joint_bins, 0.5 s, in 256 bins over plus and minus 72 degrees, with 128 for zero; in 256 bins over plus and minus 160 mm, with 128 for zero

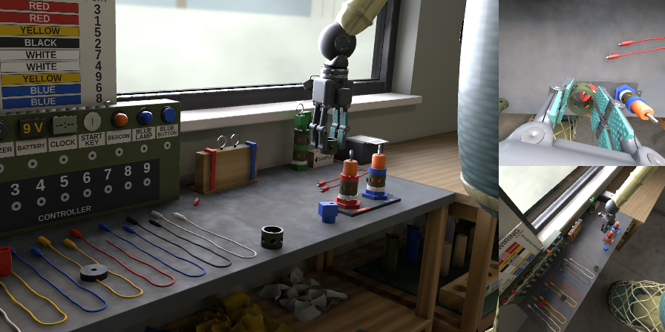R joints 135 43 4 119 -76 -33 70, 590 -411 162, 1 0 -100, -45 -89 -1, 40. Torso joints 844. Base. Camera 5 784 423, 54 -80 -24, -82 -57 5

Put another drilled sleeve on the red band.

141 134 118 139 121 126 109 2 128 128 128 128
